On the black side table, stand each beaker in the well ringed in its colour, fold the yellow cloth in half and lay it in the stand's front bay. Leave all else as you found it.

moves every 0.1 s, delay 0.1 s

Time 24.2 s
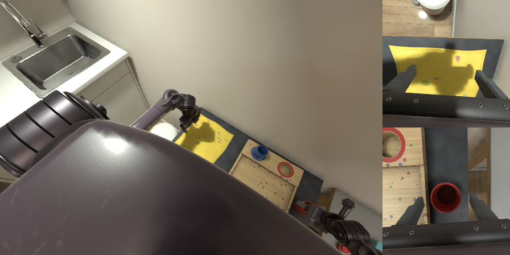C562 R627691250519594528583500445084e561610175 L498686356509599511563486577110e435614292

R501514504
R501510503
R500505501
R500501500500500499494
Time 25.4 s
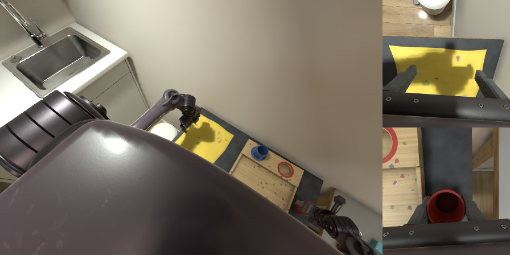C562 R628697252519594528583500445057e562611178 L498686356509599511563486577110e435614292

R500491499
R500482500500500500500
R499471501
R498464504500498500500
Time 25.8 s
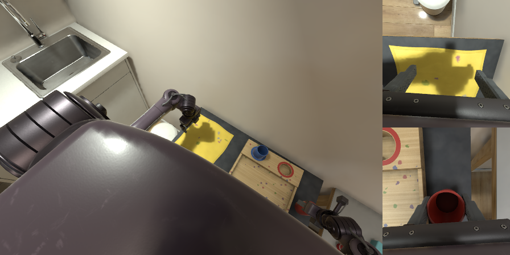C562 R628691253519594529583500445057e562611176 L498686356509599511563486577110e435614292

R495469518500493500500
R492479533500488500500
R491490542500485500500
R491497544500483500500
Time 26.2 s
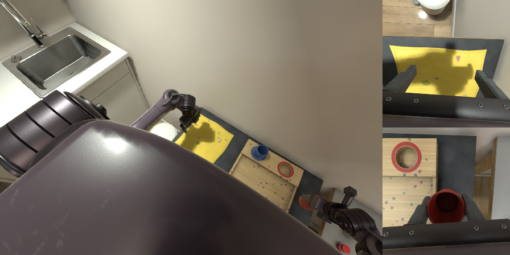C562 R626680263515594531590500456057e566612183 L498686357509599511563486577110e436614292

R490500544500483500500
R489500543500484500500
R489499542500484500500
R490500541500484500500
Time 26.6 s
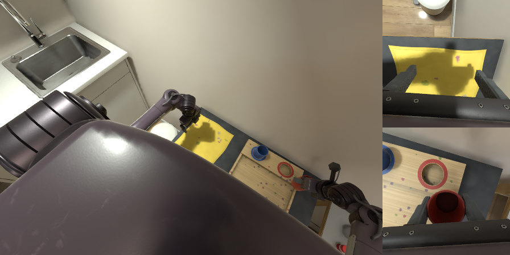C562 R622680282507594533598500480057e574612196 L498686356509599511563486577110e435614292

R491505536501486500500
R493510527501489500500
R496514514500494500500
R498513503
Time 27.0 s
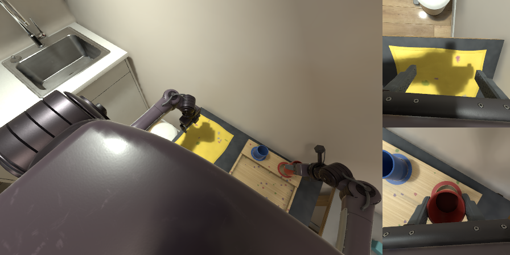C562 R619684297500594534600500499057e578611207 L498686356509599511563486577110e435614291

R499508499
hold
R499499499
hold
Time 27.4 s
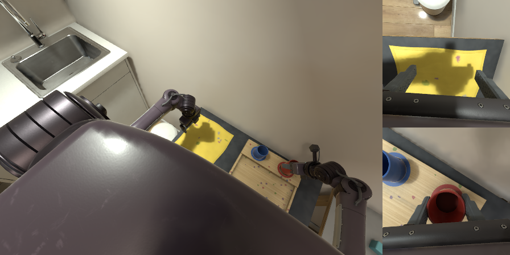C562 R619687297500594534600500500057e578611207 L498686356509599511563486577110e435614292

R499500499500500500490
R499503499
R499506498
R500508498
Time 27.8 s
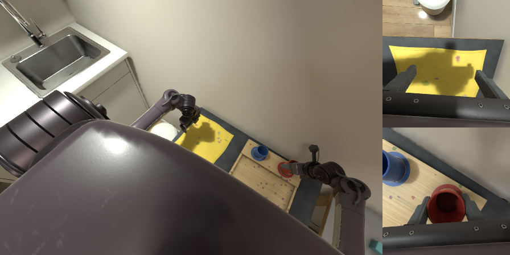C562 R618689297500594534600500500057e578611207 L498686356509599511563486577110e435614291

R500510499
R500509500
R499508499500500500527
R499505499
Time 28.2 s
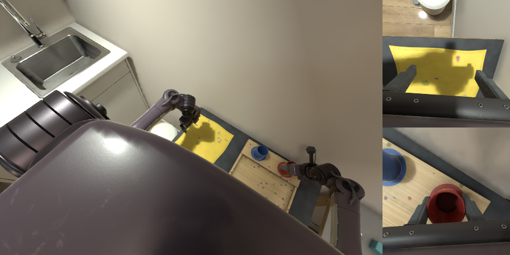C562 R619693297500594534600500500057e578611208 L498686356509599511563486577110e435614291

R499502499
R500500500
hold
hold
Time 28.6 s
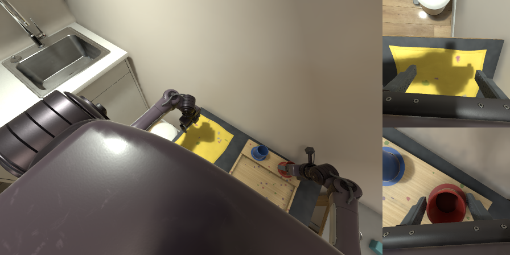C562 R619694297500594534600500500084e579611209 L498686356509599511563486577110e435614291

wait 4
R499499498
hold
hold
R500499499
hold
hold
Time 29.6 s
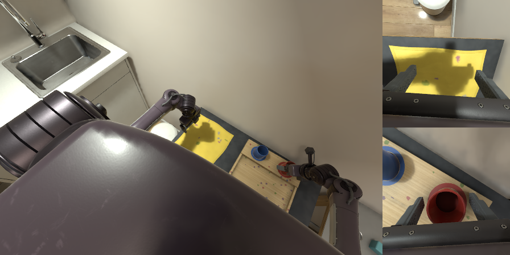C562 R619694297500594534600500500084e578611208 L498686356509599511563486577110e435614291

R499491496
R499481493
R499471489
R497465487501499500494
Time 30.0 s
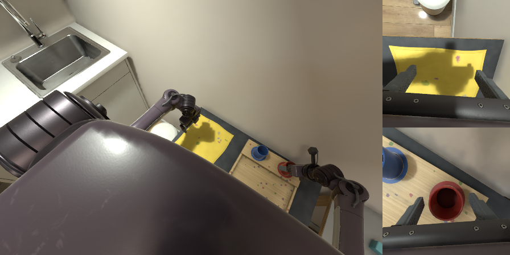C562 R618687294500594534600500500084e578611204 L498686356509599511563486577110e435614291

R485469494501495499500
R471477503501489499487e491504498
R461488511501485499500
R458496516502484498493
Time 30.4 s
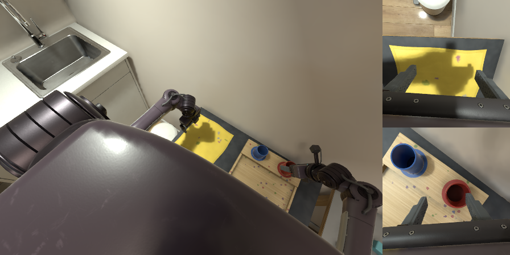C562 R608676295497593535599498514071e575613202 L498686356509599511563486577110e435614292

R456500517502484498500
R457500517502484498493
R457500517502483498500
R457500517502483498493
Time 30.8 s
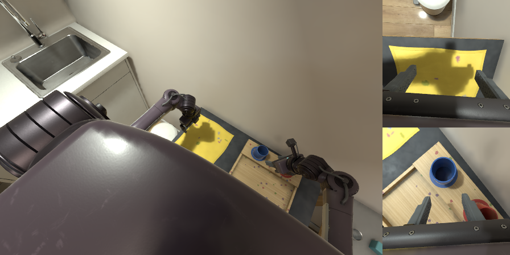C562 R589677303491593536592494538057e572614203 L498686356509599511563486577110e435614292

R457500516502484498500
R457500516502484498493 L499500499500500500481
R457500517502484498500 L499503499
R457500516502484498493 L500506499500500500462
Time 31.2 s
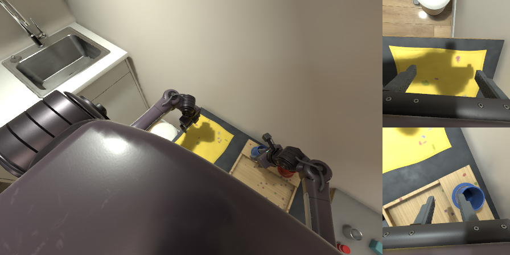C562 R570677311485592536579490560043e570615208 L498687356509599511563486577110e435614292

R457502516502484498500 L500507499
R457506516501485499500 L500508499500500500460
R458514516501490499500 L500508499500500500468
R461521515501494499500 L500507499500500500464
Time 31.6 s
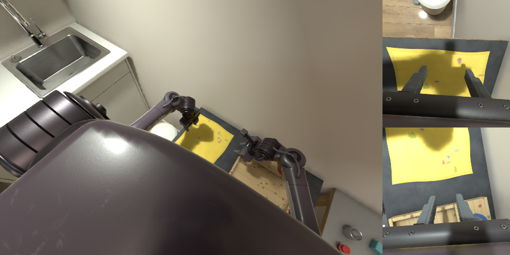C562 R551681318480592534565487575036e567615216 L498691356509599511563486577056e435614293

R466525512 L499507499
R472525510501499500497 L500507498
R479520507501500500497
R487512505 L500500499
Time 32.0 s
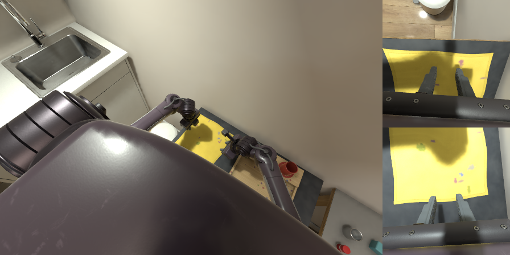C562 R538691324479592534562486577036e564615222 L498694356509599511563486577034e435613293

R493506501
R498501499500500500497
hold
hold
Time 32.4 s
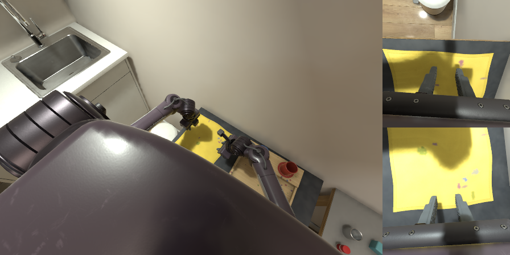C562 R536693324480592534563486577033e563615224 L498694356509599511563486577034e434613293

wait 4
R501500498
hold
hold
hold
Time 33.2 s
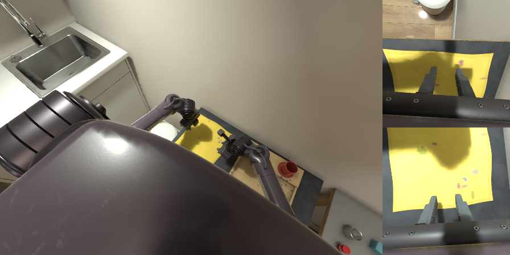C562 R537693324479592534563486577033e563615223 L498694356509599511563486577034e434613293

R501504499498500502500 L500505499499500501500
R502510499496500503500 L501510499497500503500
R503515499495500504500 L502515500495500504500
R504518499494500505500 L501518500494500505500
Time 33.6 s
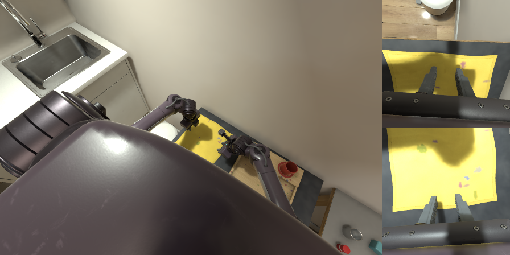C562 R538697324476593529563492577033e562614228 L498698356505600506563492577034e439613296

R502517499495499505500 L501516499495499504500
R501514498497499503500 L500513499497499503500
R501511497498500501500 L500511498498500502500
R500508498500500500467 L500508498500500500466
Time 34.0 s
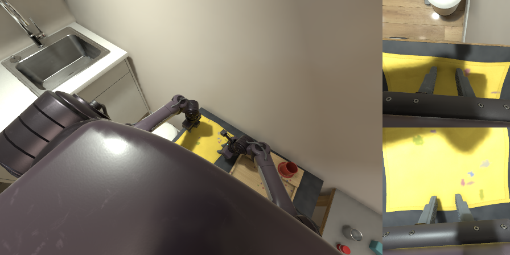C562 R538704324471593523563500578033e560612234 L498705356500600500563500578034e444613300

R500504499 L500504498
R500501498500500500500 L499502499500500500500
hold
R500502499
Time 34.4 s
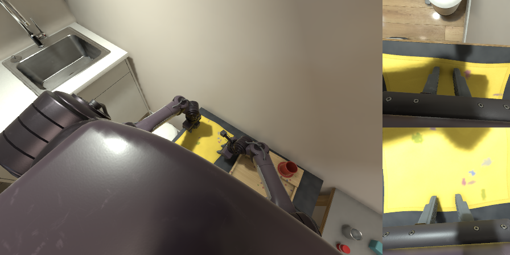C562 R538705325471593524563500578021e560611236 L498706357500600500563500578011e445613301

hold
hold
hold
R501494498501500499500 L500494498501500499500
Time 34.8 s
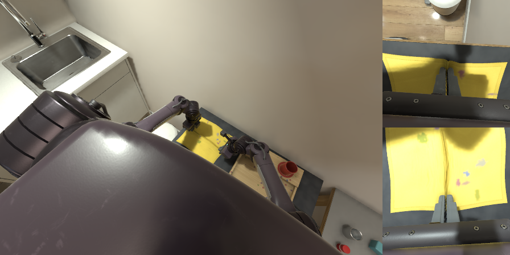C562 R538705325471593524563500578002e560611237 L498706357500600500563499578002e445613301

R501485498503500498500 L500485498503500498500
R500474499505500495500 L499474499506500496500
R500468498507500494500 L499468498508500494500
R500468498510500493500 L499468498509500493500
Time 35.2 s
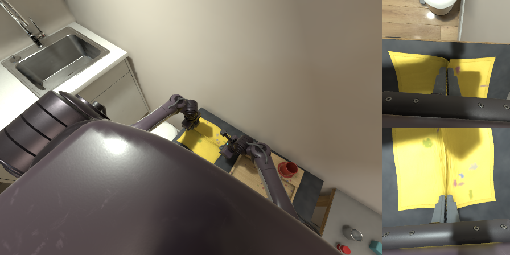C562 R538695324477592530562491578002e562614226 L498696356506599508562490578002e436613295

R500470498511500492500 L500470499510500492500e475497484
R501471499511500491500 L500471500511500492500
R501472500510500491500 L500472500511500492500
R500472500510500492500 L500472500510500491500
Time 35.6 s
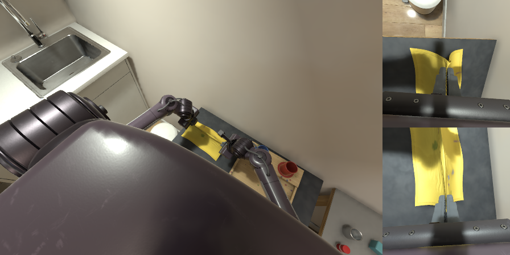C562 R538683325488589545560470574002e568615216 L498684357518595524560470574002e424611289

R500471499511500492500 L500471500510500491500
R500471498511500492500 L500471499511500492500
R501473498510500492500 L500473498510500493500
R501479499507500494500 L500479498508500494500
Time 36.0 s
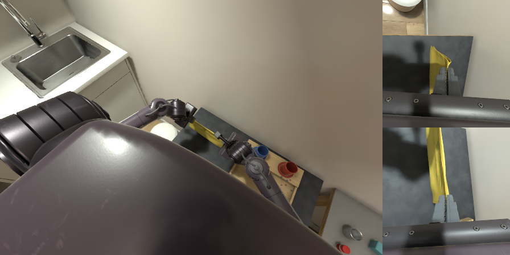C562 R538670324499581558555452569002e576612211 L498671357530588537555452568002e412605285

R500486499505500496500 L500486499505500496500
R500493499 L500493500503500498500
hold
hold
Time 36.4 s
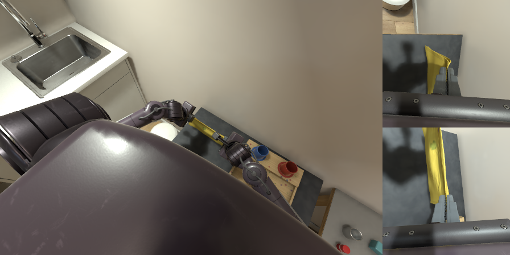C562 R538667325501579561553447566002e578611211 L498668357533585542553447566002e409603283

hold
L500499498
hold
hold
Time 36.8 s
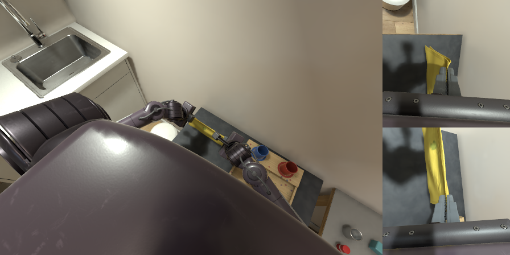C562 R538667324501579561553448566002e578611211 L498668357533585542553447566002e409603283

hold
hold
R508499494 L508499494
R518499488 L517499488
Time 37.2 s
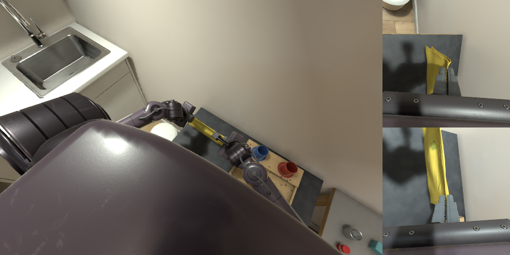C562 R539667324502579561553448566002e579611209 L500668356533585541553447566002e409603283

R528500482 L527499481500499500500
R535500477500499500500 L534499476
R539500474 L538499473500499501500
R540500474500499500500 L539499473
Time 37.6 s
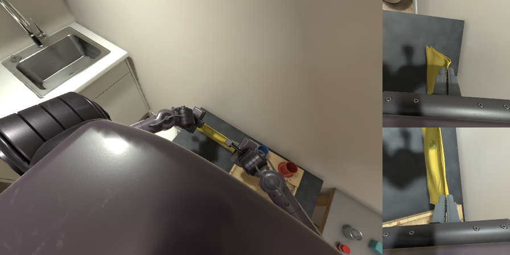C562 R554667315501579561553448567002e585607198 L513668346532585541553448567002e415607285

R540500474500499500500 L539500473500499500500
R540500474 L539500473
R540500475500499500500 L539500473500499500500
R541500474499499501500 L539499472
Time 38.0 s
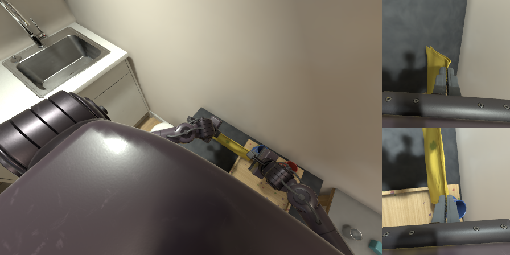C562 R571667304500579561552448568002e593598187 L531668335531585542552448568002e426611293

R541499474 L539500472499499500500
R540500474500499500500 L539500473
R540500474500499500500 L539499473500499500500
R540500474499499500500 L538499473500499500500
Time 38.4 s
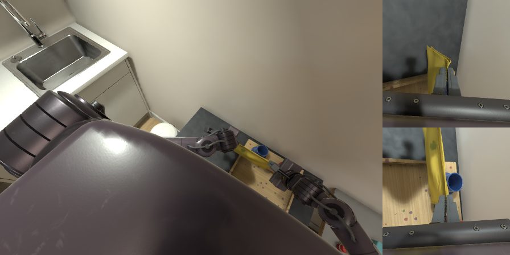C562 R589667292498580560551449569002e599587178 L548668323530586542551449569002e442613300

R539500475499499500500 L538500473
R540500475500499500500 L538500473499499500500
R539500475500499500500 L537500473
R536502476 L534502474500499500500
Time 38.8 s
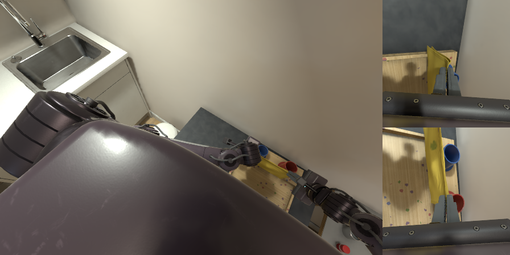C562 R607668281496580560551450570002e602577173 L566669311529586541550449570002e461614300

R523511482 L522511482500499500500
R509520489 L508520489
R496522489 L496522489e503504486
R489518486 L489519486e497504489
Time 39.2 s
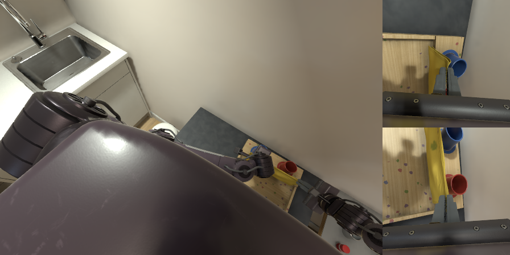C562 R613675275496580560551450570002e601577172 L571676305529586541550450571002e468614295

R486516482 L485517482
R486515480 L485515481
R486515481 L486515481
R487515482 L486516482
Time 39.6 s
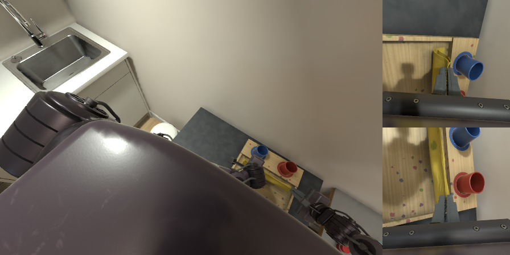C562 R608682267496580560551450570002e600577169 L566683297529586541550449571002e466615293

R487515483 L487516484
R487516485 L488516485
R488516486 L488516485
R489516485 L488516485
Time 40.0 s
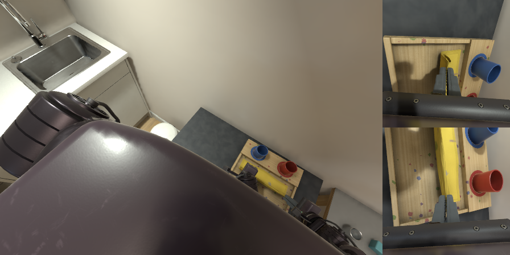C562 R602690260496580560551450570002e598579167 L561691290529586541550450571002e465616290

R490516485 L489516487
R490516487 L490516487
R490515488 L490515488
R492512489500499500520 L492512489500500500520
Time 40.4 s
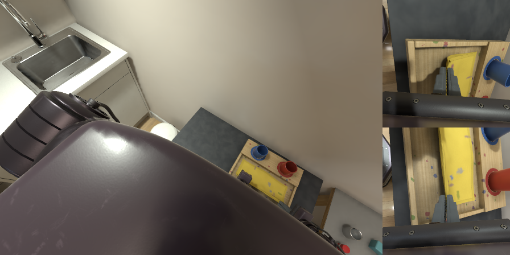C562 R598697254496580560551450570002e595582166 L557698284529586541550449571002e464617287

R495507493 L494507493
R497502497 L497503497
hold
hold
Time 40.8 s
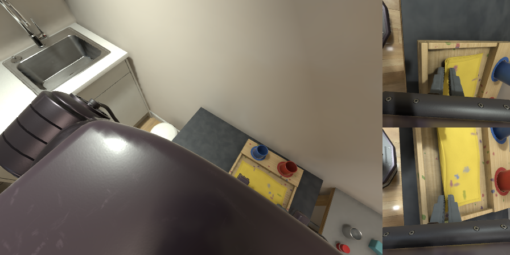C562 R597699253496580560550450571020e594583166 L556700282529586541550449571022e464617286

hold
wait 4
L498499500
R498499501 L497500501
L497500502
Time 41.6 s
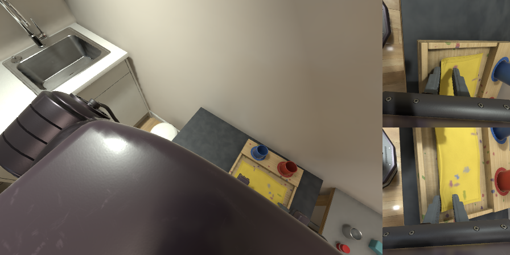C562 R597699253496580560550450571022e594583166 L556700282529586541550450571022e464617286

hold
hold
R498498500 L499498499
R497493498 L497493497
